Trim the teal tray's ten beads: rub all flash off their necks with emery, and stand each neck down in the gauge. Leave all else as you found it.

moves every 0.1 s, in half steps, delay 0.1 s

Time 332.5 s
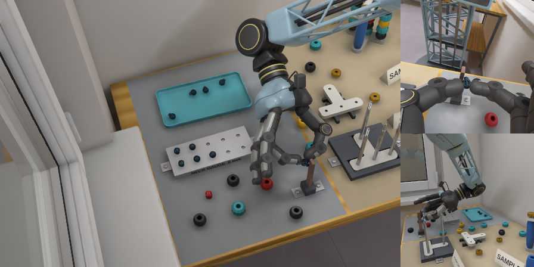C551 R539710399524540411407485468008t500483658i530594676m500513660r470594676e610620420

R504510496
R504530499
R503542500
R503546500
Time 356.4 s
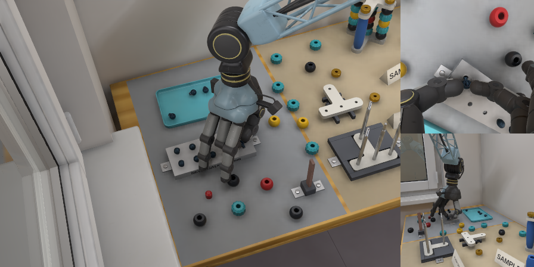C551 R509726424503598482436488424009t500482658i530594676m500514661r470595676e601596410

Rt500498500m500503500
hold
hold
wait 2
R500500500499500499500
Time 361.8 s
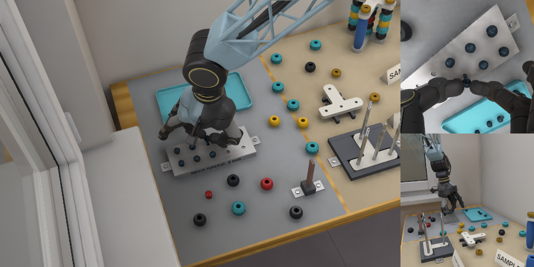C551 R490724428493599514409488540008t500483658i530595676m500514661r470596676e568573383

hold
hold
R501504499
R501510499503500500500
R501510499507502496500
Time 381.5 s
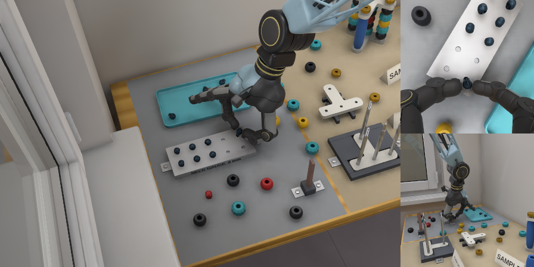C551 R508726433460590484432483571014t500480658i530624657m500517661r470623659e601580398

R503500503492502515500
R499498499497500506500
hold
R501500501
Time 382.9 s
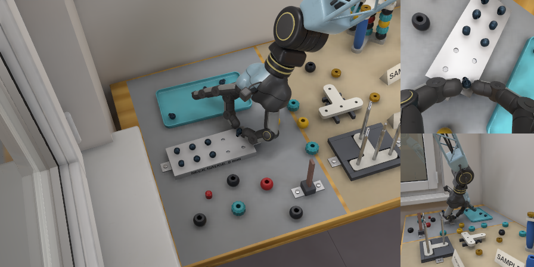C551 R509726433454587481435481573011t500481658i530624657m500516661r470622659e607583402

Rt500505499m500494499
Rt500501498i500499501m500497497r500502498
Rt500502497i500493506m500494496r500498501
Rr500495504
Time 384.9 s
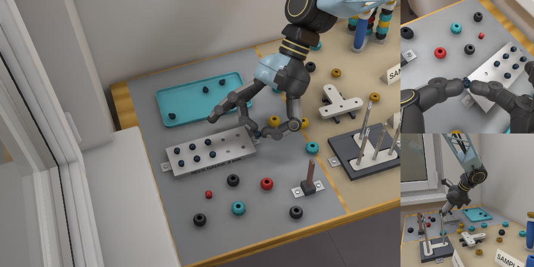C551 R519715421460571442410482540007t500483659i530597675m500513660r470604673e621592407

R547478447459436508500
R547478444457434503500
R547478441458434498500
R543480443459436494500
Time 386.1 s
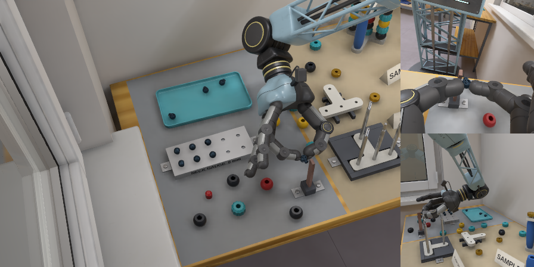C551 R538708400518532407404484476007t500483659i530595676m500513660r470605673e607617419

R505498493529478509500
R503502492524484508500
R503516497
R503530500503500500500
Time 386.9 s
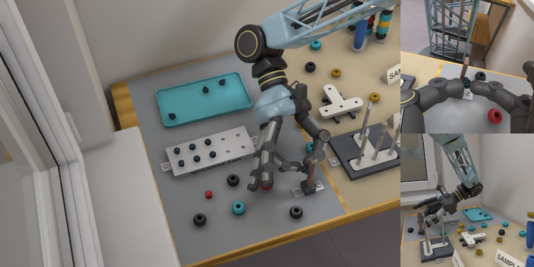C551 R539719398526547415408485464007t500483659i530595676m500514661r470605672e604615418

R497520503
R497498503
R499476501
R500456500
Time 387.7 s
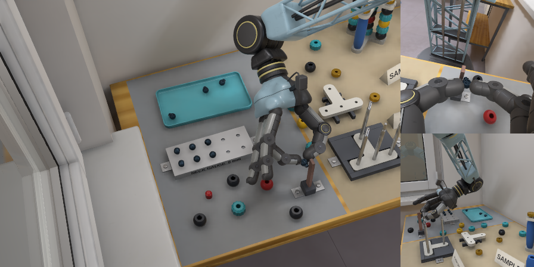C551 R539709399525547416408485464007t500483659i530595676m500513661r470605672e606609416

R506510497
R503530500
R503540500
R503546500
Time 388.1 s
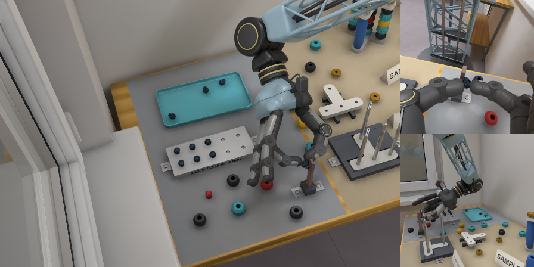C551 R539713398526547415408484464007t500483659i530595676m500514661r470605672e606610416

R501544499
R499536501
R496522504
R497500503t500511492i500499501m500484492
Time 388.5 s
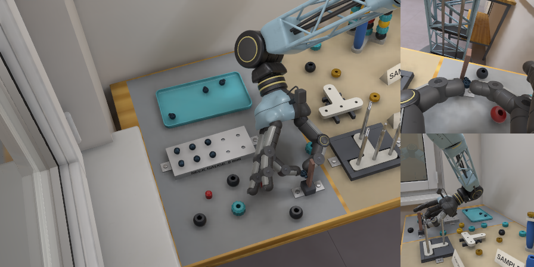C551 R539721399525546415408485464007t500483659i530595676m500514661r470605672e604616418

R499476501
R500456500
R500446500
R500452500
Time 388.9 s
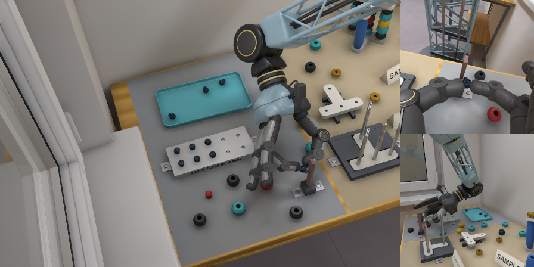C551 R539713399525547416408485464007t500484658i530595677m500514662r470605672e605611417

R500466500
R498482504
R498492504
hold
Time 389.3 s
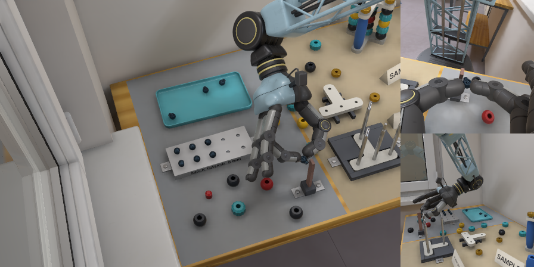C551 R538708399525547416408485464007t500484658i530595677m500514662r470605672e605608416

hold
R500500500
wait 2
R503500497482510500500
R507504496466518501500
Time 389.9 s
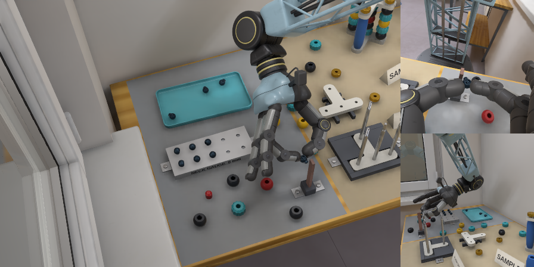C551 R538708399523543413407483467007t500484658i530595677m500514662r470605672e606611417

R510512499472516501500
R506518497
R502528496t500510494m500483489e505526509
R501538499
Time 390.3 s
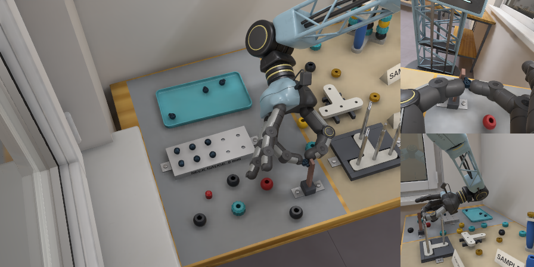C551 R539711398517532407405479476007t500484658i530595677m500514662r470605672e609618419

R503544500
R500542500
R499534501
R496520504
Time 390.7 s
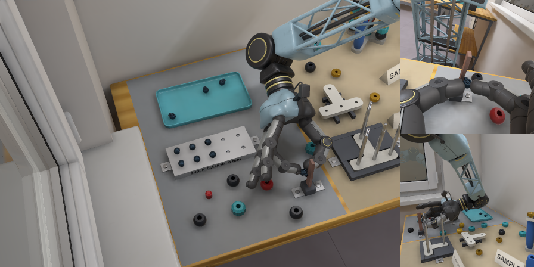C551 R539720399517531407405479476007t500484658i530595677m500514662r470605672e608626422

R496498501
R497476500
R500456500
R500446500
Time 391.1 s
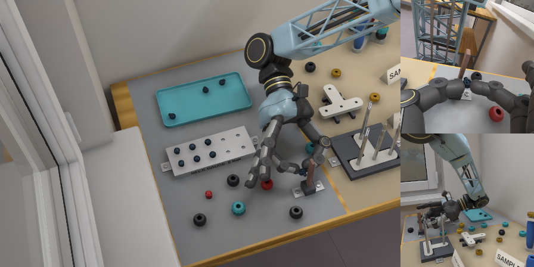C551 R539716399517532407405479476007t500484658i530595677m500514662r470605672e608623421

R503450500
R504464499
R504488499500500500500
R504510499
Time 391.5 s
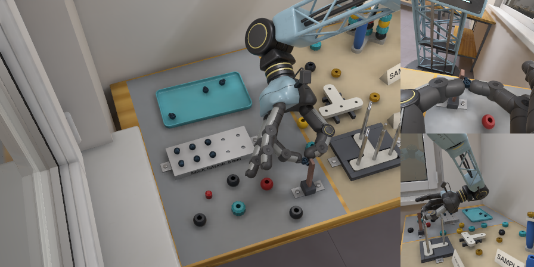C551 R539709399517532407405479476007t500484658i530595677m500514662r470605672e609618419

R503528500
R501540499
R501546499
R500544500
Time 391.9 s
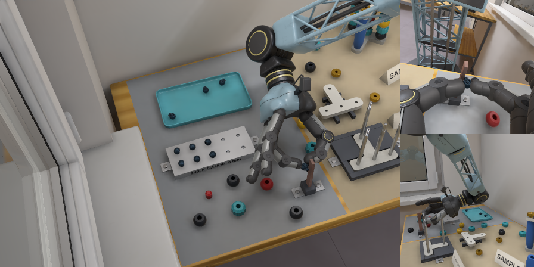C551 R539716399517532407405479476007t500484658i530595677m500514662r470605672e608623421

R499534501
R496520501t500509495m500482489
R496498501
R499476501
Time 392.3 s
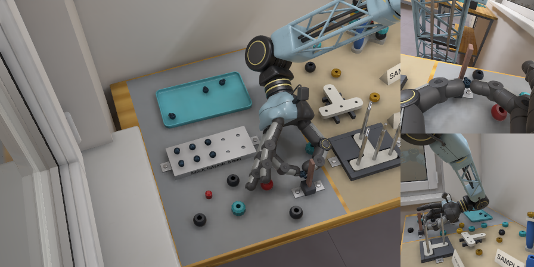C551 R539721399517532407405479476007t500484658i530595677m500514662r470605672e607626422

R500456500
R500446500
R501452499
R503464500e512482495
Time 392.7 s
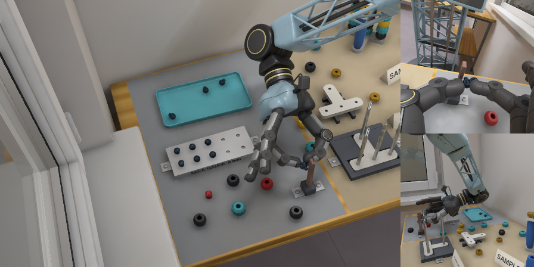C551 R539711399517533407405479475007t500484658i530595677m500514662r470605672e609619420

R504488499
R504510499
R501528499
R501540499
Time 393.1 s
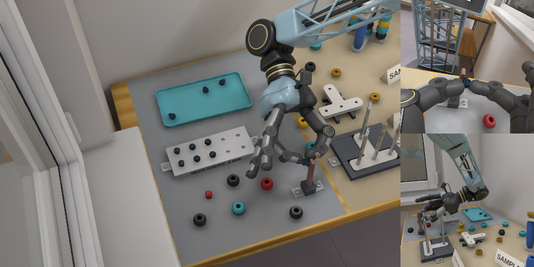C551 R539712399517532407405479476007t500484658i530595677m500514662r470605672e610620420

R501544499
R501542499
R500534500
R496522501
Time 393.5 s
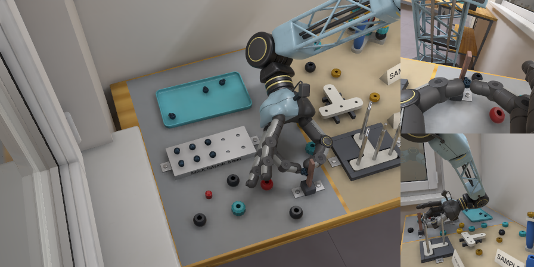C551 R539720399517532407405479476007t500484658i530595677m500514662r470605672e608626422

R496498501
R499476501
R500456500
R500446500
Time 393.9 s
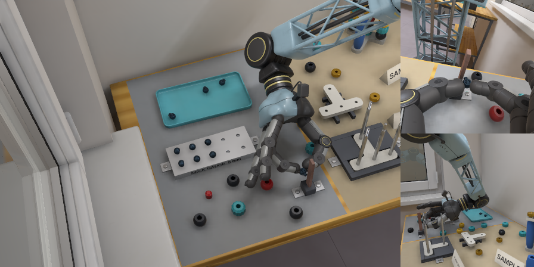C551 R539716399517532407405479476007t500484659i530595677m500514662r470605672e608623421

R500452500
R500468500m500482488
R497482503
R497490503
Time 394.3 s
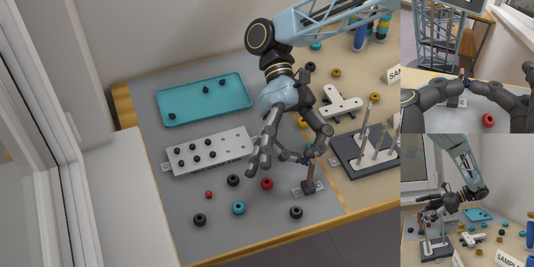C551 R539709399517533407405479475007t500483659i530595677m500514662r470605672e609618419

R498496504
hold
R500500500
hold
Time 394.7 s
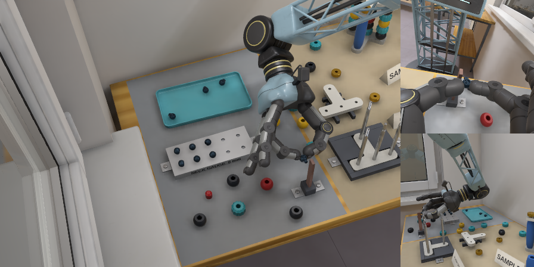C551 R538708400517532407405479476007t500483659i530595677m500513661r470605672e609618419

hold
hold
R502498496516492499500
R505498493530484497500
R503504492524488497500
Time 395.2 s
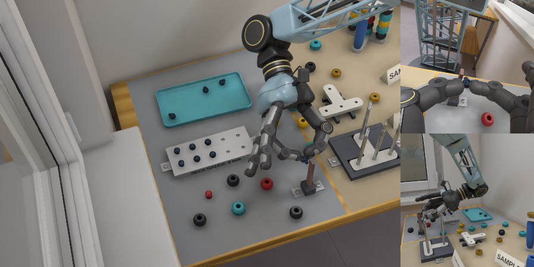C551 R539708399522542412407482468007t500483659i530594677m500513661r470605672e607612417

R503516497
R504530502
R501538499
R501544499
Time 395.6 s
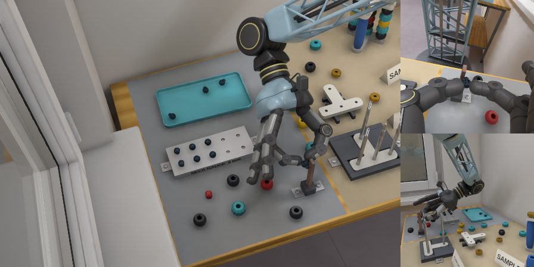C551 R539714399524545414407484466007t500483659i530594677m500513661r470605672e605613418

R503544500
R499534501
R497522503
R497498503
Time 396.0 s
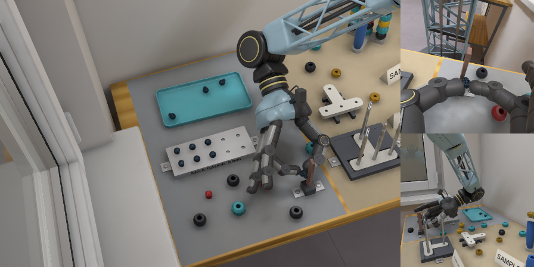C551 R539721399524544414407484466007t500483659i530594677m500513661r470605672e604617419

R497474500
R499454499m500484490e510472491
R500446500e513466488
R503452500e509470489
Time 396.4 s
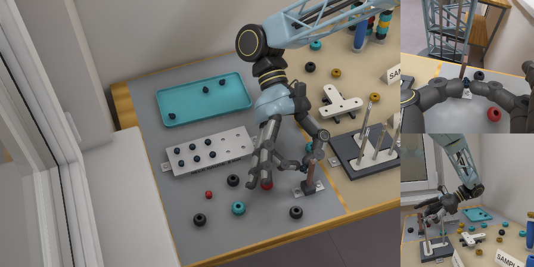C551 R539713399524545414407484466007t500483659i530594677m500513661r470605672e606613417

R503464500e508476490
R503488497e503494497
R503510497e500506503
R503530497e497520508
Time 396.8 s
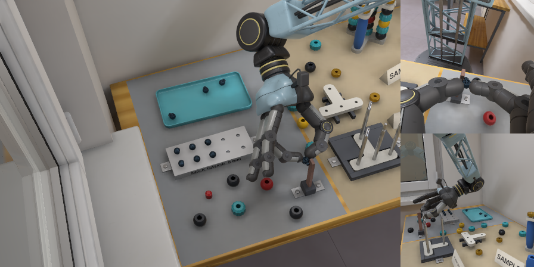C551 R539709399524545414407484466007t500483659i530594677m500513661r470605672e607610416

R503540500e495526510
R503544500e494530511
R501544499e494530511
R499534501e494524508
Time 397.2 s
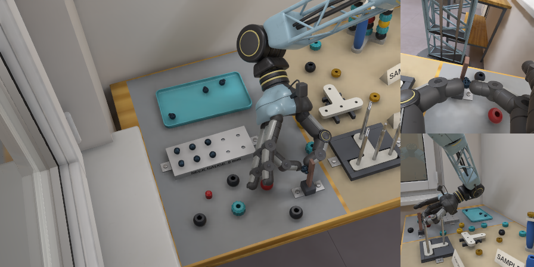C551 R539718399524544414407484466007t500483659i530594677m500513660r470605672e605616419

R497522503e494518505
R497498503t500511492m500484491
R497476500
R499456499
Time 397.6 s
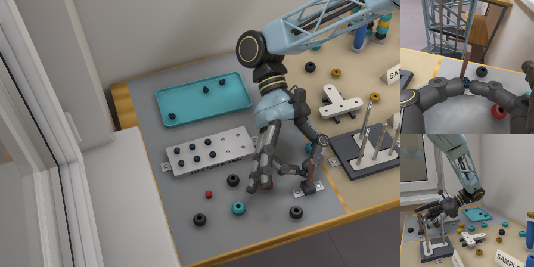C551 R539719399524545414407484466007t500483659i530594677m500513661r470605672e605617419

R501446499
R503452500
R503466500
R504488499
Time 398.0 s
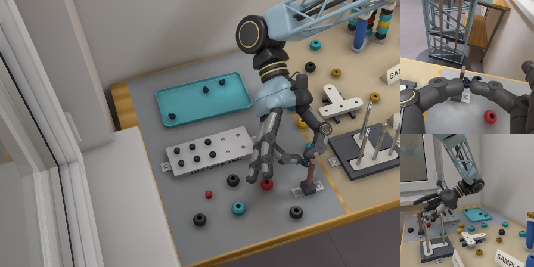C551 R539709399524545414407484466007t500483659i530594677m500513661r470605672e606610416

R504508499
R503528497
R501542499
R503546500
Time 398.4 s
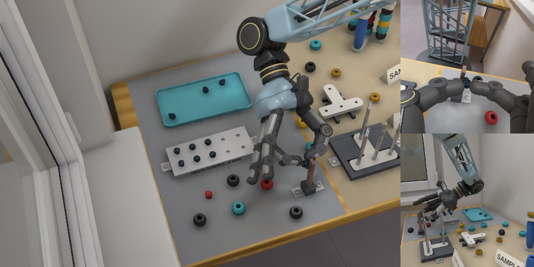C551 R539714399524545414407484466007t500483659i530594677m500513661r470605672e606613417

R501544501
R499534501
R497522503
R497498503
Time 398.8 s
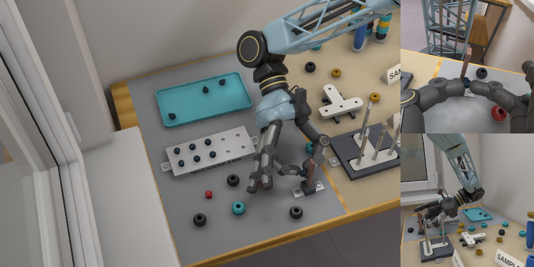C551 R539721399524544414407484466007t500483659i530594677m500513661r470605672e604617419

R499476501
R500456500
R500448500
R500454500
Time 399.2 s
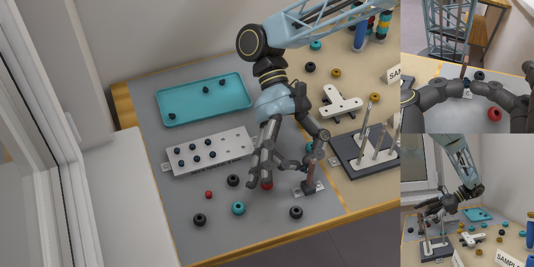C551 R539715399524545414407484466007t500483659i530594677m500513661r470605672e605615418

R499466501e507484493
R497480503500500500500e504496499
R497490503
hold
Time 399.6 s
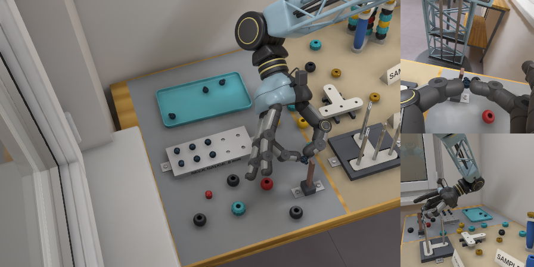C551 R538708400524545414407484466007t500483659i530594677m500513661r470605672e606610416

hold
hold
R498502507
R498502515499502499500
R505502514500516494500
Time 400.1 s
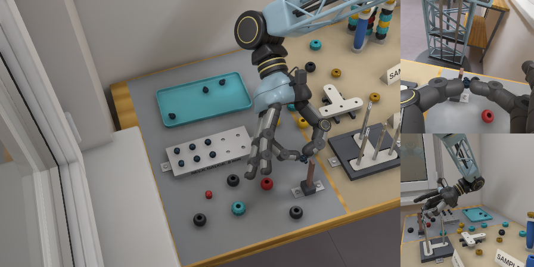C551 R538708400524545414407484466007t500483659i530594677m500513661r470605672e606610416

R518500508501532489500
R529498506501542486500
R528500507501542486500
R520500498501532489500
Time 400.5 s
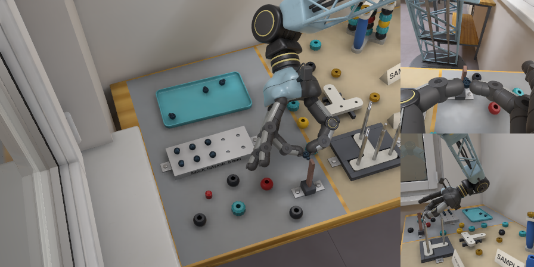C551 R541708402510544411402491485007t500483659i530594677m500513661r470605672e613608416

R513498491500518494500
R505498490
R502498496500502500500
hold
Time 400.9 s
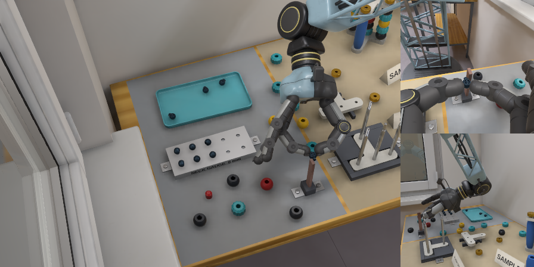C551 R543708401498544410400496501007t500483659i530594677m500513661r470605672e619604414

hold
R500500500
hold
R499500496497500500500
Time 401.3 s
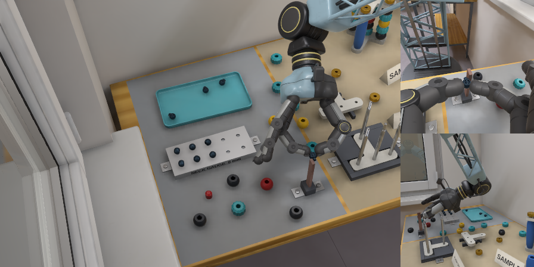C551 R543708401498544410400496501007t500483659i530594677m500513661r470605672e620604414

R499502493
R499506493497500500500
R499510493
R499520496
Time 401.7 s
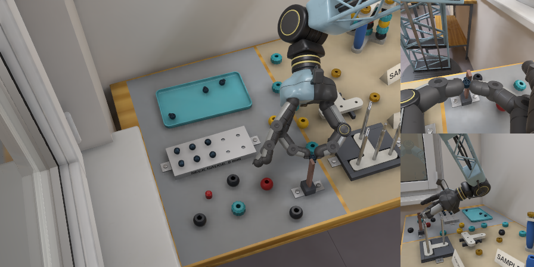C551 R543709400498542410400497501007t500483659i530594677m500513661r470605672e619605414

R499526496
R497530497
R499528499
R500524500
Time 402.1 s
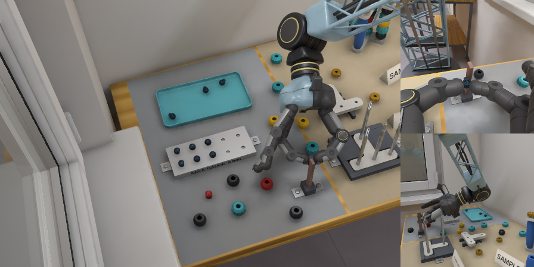C551 R543714400498542409400497501007t500483659i530594677m500513661r470605672e619609416

R503514503
R503498503
R501484501
R500472500
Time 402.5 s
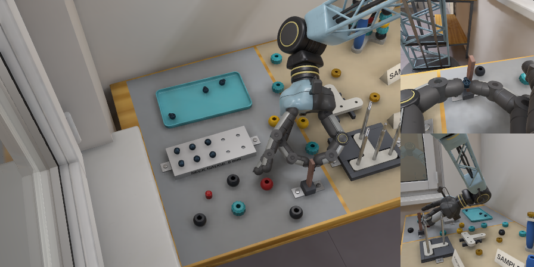C551 R544715400498542409400497501007t500483659i530594677m500513661r470605672e619610416

R500464500
R499466499
R499476499
R499492496
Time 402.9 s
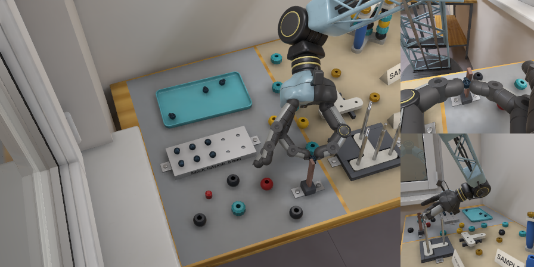C551 R543709400498543410400497501007t500483659i530594677m500513661r470605672e619606414

R499508496
R499520496
R499526496
R500530497m500484492
